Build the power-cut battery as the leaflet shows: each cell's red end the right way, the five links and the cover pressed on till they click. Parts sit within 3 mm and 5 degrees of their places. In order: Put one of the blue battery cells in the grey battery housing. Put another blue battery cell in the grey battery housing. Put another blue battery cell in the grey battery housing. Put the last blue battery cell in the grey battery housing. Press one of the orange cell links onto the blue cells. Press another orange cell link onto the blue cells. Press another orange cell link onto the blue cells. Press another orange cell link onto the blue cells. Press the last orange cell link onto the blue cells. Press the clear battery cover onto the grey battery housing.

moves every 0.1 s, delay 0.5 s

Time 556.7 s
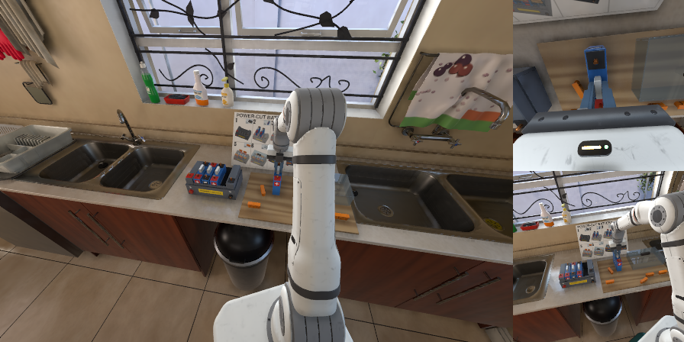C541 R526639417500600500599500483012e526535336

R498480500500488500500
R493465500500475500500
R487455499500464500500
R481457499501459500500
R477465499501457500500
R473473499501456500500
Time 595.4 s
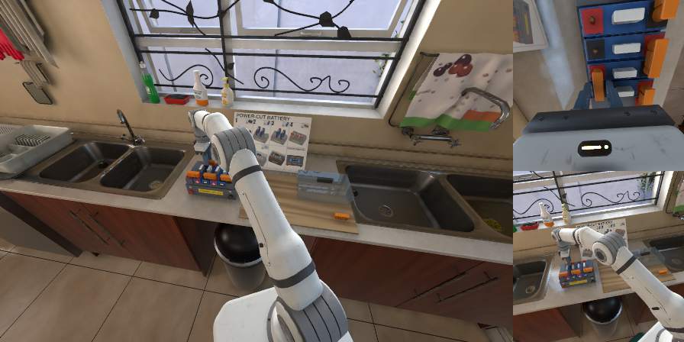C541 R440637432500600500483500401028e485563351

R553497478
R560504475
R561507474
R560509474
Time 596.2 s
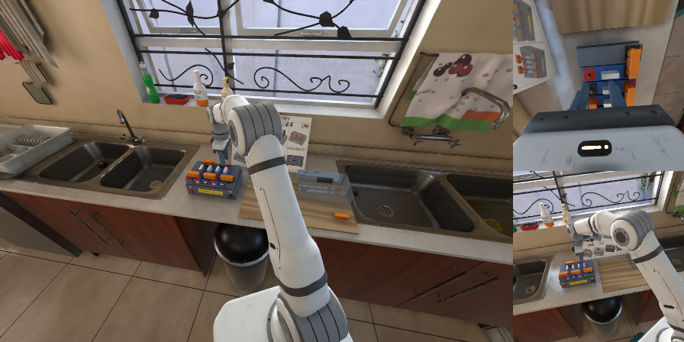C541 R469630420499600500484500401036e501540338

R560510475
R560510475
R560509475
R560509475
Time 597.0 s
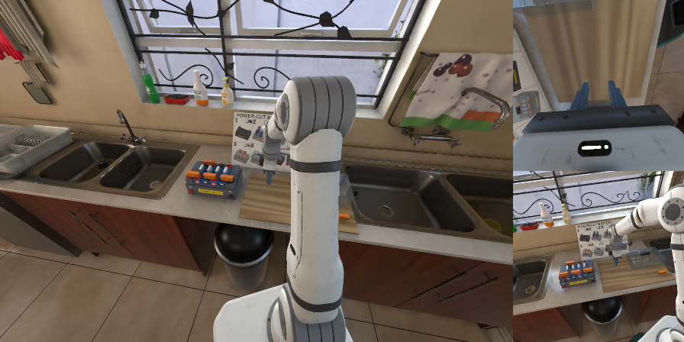C541 R520639398499600500483500401036e524526322

R560510476
R560510476
R560511476
R559512476
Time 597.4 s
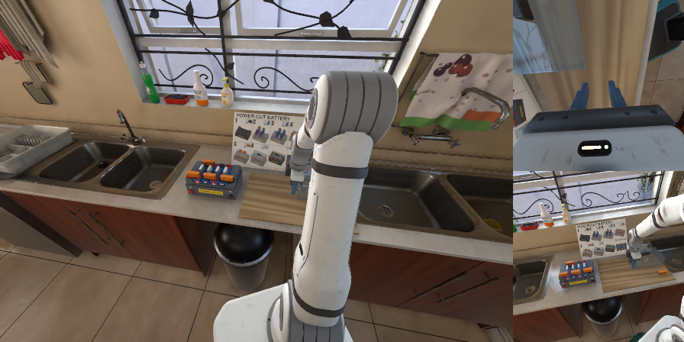C541 R546643387499600500483500401036e534524317

R556513478
R542513484
R526512490
R512507496
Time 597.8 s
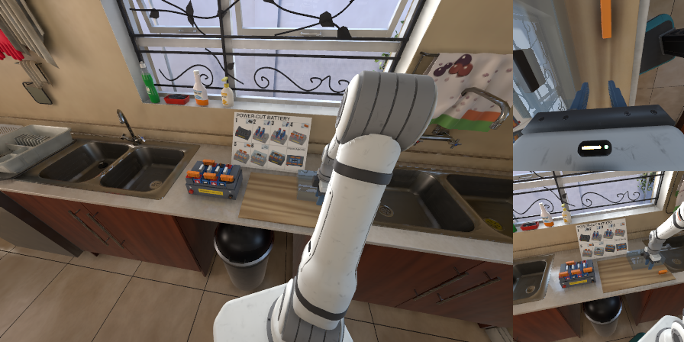C541 R571648376499600500483500401036e544524315

R504503499
hold
hold
hold
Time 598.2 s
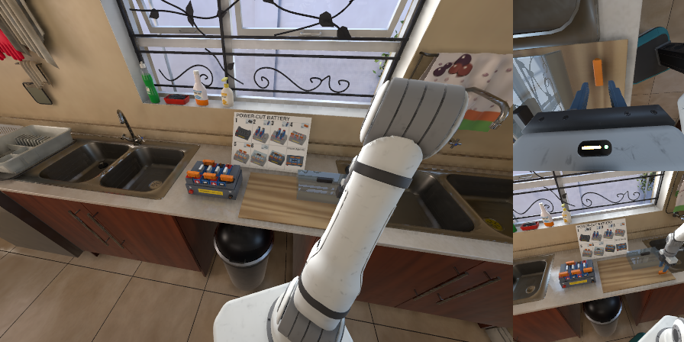C541 R589653368499600500483500401036e553527315

hold
R500507501
R500514502
R500520502
R499521500
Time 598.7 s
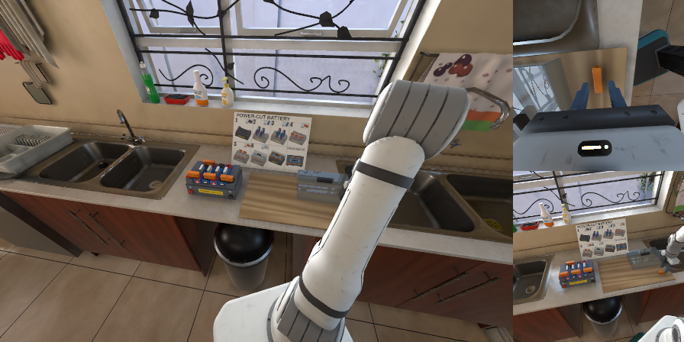C541 R590654368500600500483500401036e554527316

R499513500
R500504500
hold
R500500499500500500464
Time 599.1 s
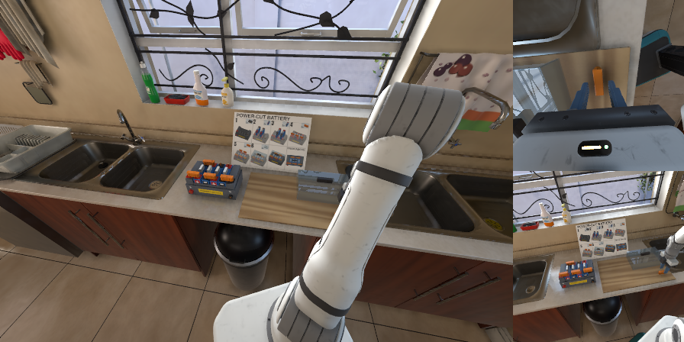C541 R590659368500600500483500401036e556530319

hold
hold
hold
hold
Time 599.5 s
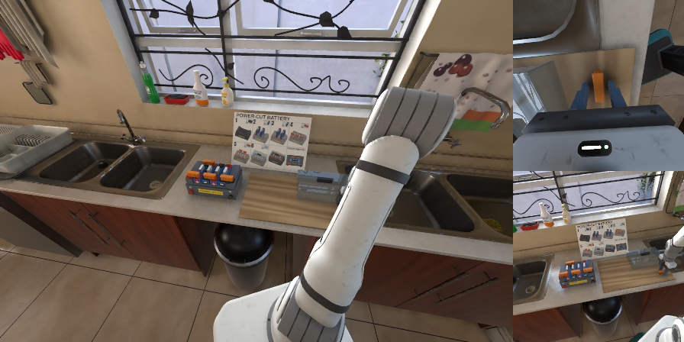C541 R590663369500600500483500401036e557531321

hold
hold
hold
R498489501
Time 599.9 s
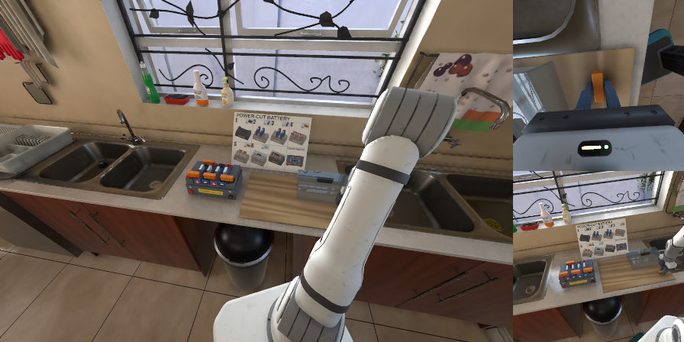C541 R590663368500600500483500401017e557531321

R494478503
R478470510
R461468518
R449473523
R444480525
R442486527
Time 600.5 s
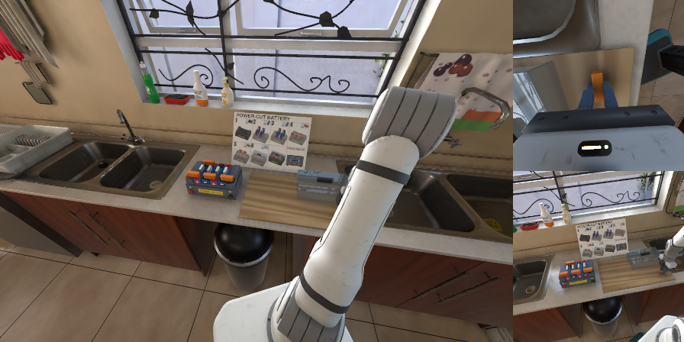C541 R590660369500600500483500401017e555529318

R441489528
R440491527
R440491527
R439490527
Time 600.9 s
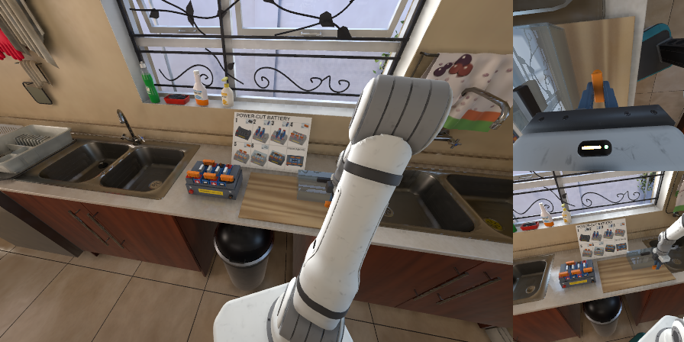C541 R573648376501600500483500401017e543525315

R439490528
R440490528
R440491528
R440491528
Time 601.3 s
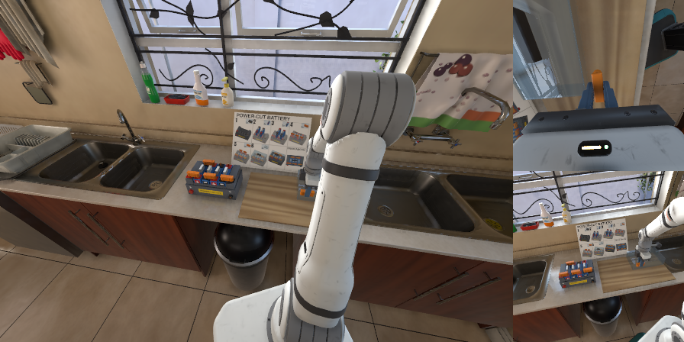C541 R547643388501600500483500401017e533525318

R440491528
R440490527
R440490527
R440491528
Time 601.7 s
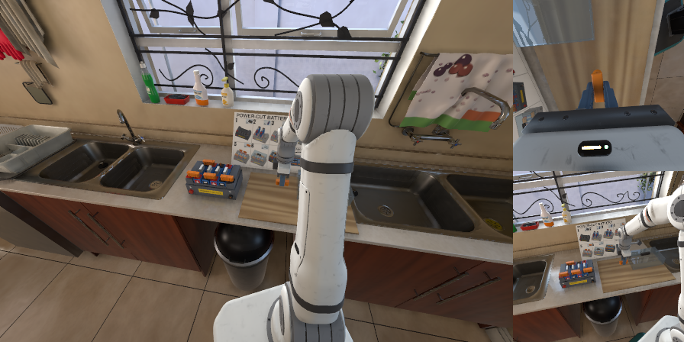C541 R522638400500600500483500401017e523527324

R440491528
R441492527
R444494525
R457500519
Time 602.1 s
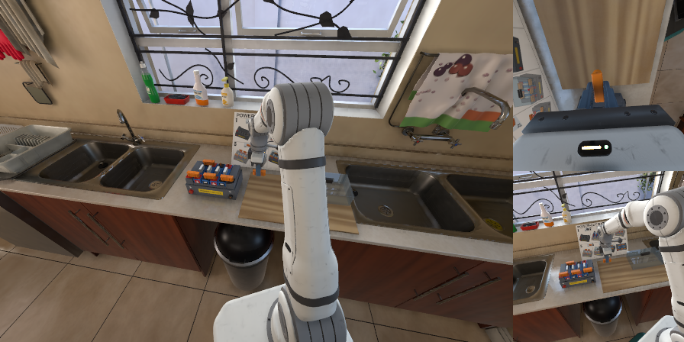C541 R496634412500600500483500401017e512533332

R472504513
R488503506
hold
hold
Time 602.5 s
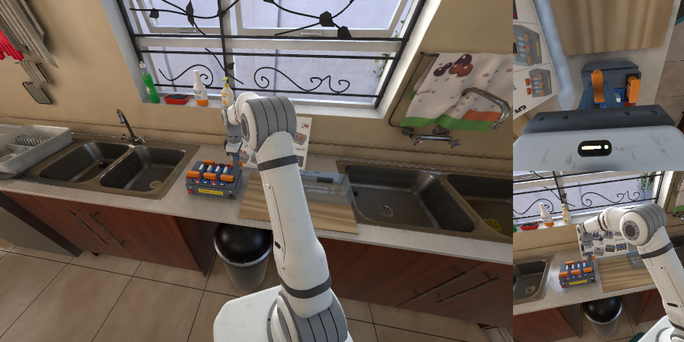C541 R470630423500600500483500401017e500544342

hold
R500500500
hold
R500503500
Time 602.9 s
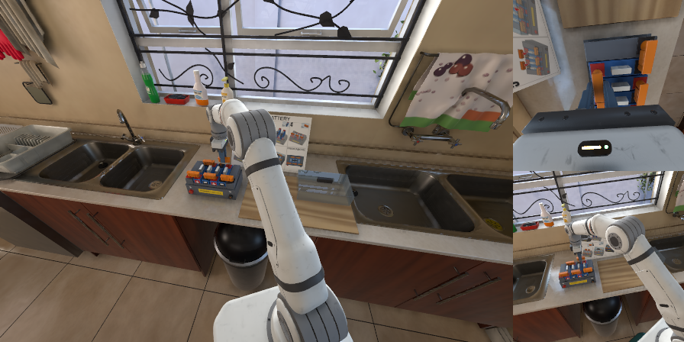C541 R460631428500600500483500401017e496549345

R500508500
R500513499500501500500
R500514499
R500516499
R501520500
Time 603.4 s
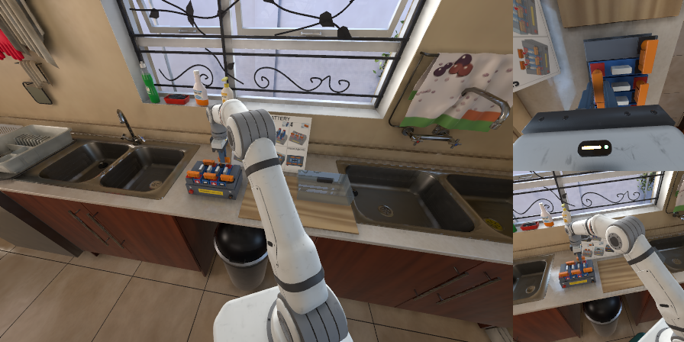C541 R460632428500600500483500401017e496550345

R501517500
hold
hold
R501506500
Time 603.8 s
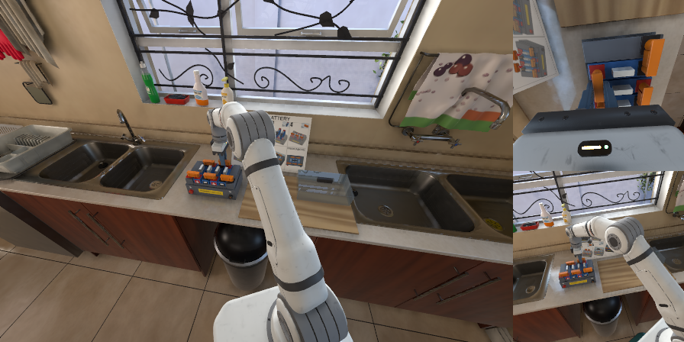C541 R460637428500600500483500402017e495551347

R501499500
R501497499
hold
hold
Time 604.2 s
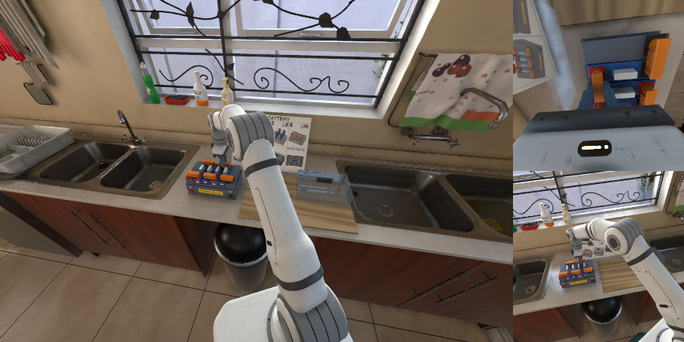C541 R460639429499600501483501402017e495551348

R501497500500500500511
hold
hold
hold
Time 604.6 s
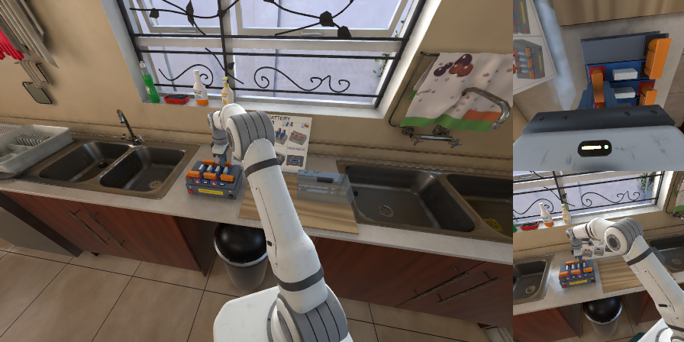C541 R460638428500600500483500402017e496551346

R500499499
hold
R500494499
R500485500
R506478499
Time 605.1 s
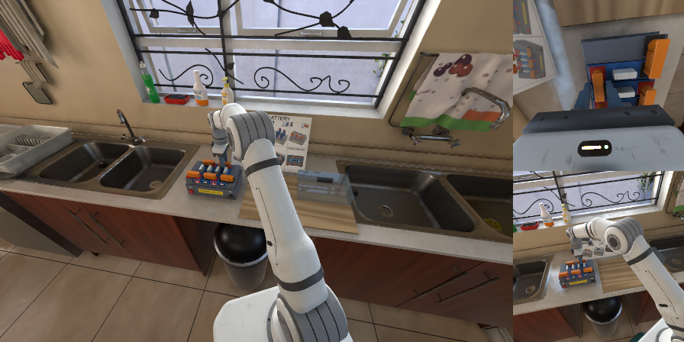C541 R460638428499600500483500402028e495551346

R517477497
R533481494499500500506
R550489492
R561497490
R565501489
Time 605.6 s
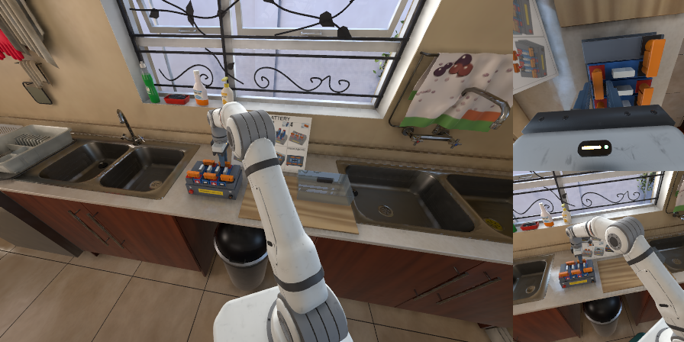C541 R460633428500600500483500402028e496549345

R565504489
R564505490500500499500
R564505489
R564505489
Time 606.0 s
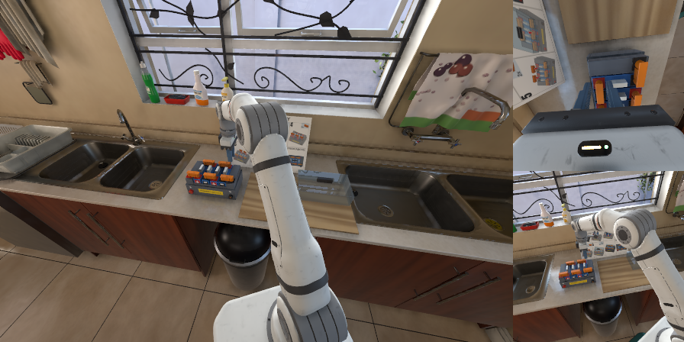C541 R477627425499600500483500402034e507540340

R565505489
R565505490
R564505490
R564505489
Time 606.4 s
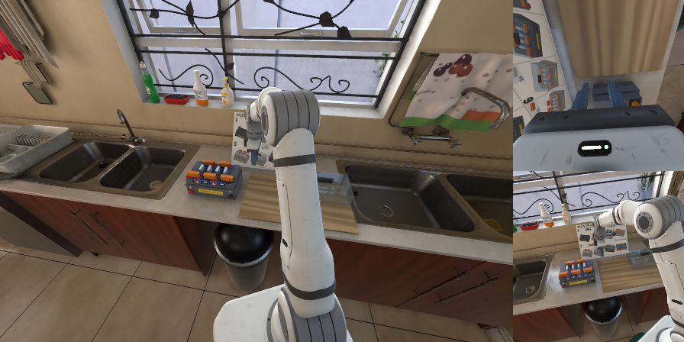C541 R504629421499600500483500402034e519534335

R564505489
R564505490
R563506490
R562508490
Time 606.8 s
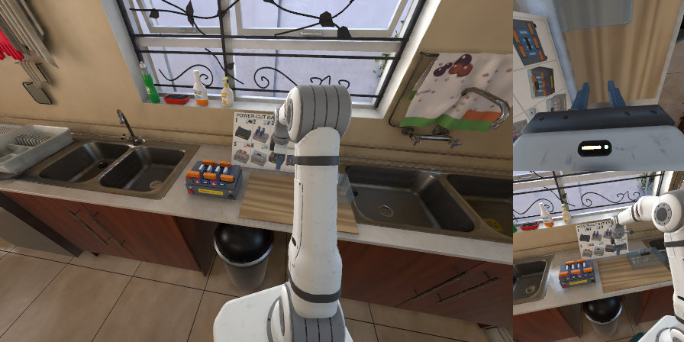C541 R532631416499600500483500402034e530532332

R552509491
R536510494
R519508497
R507504499
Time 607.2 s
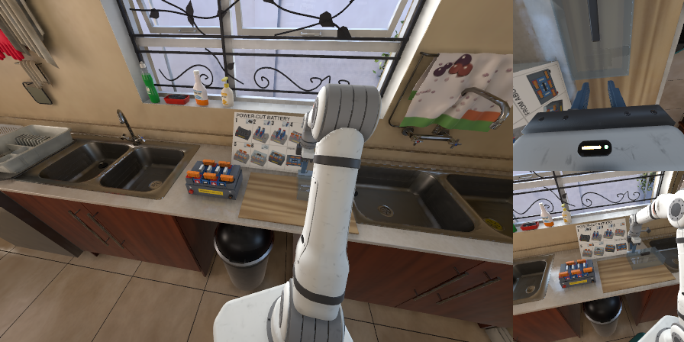C541 R560633411499600500483500402034e541533331

hold
R500500500
hold
R499504500
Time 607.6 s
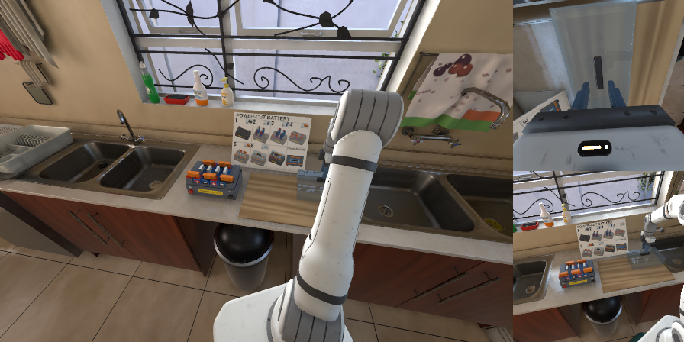C541 R579638408499600500483500402034e549535332

R498511498500499500500
R498517497
R499521498
R499517500
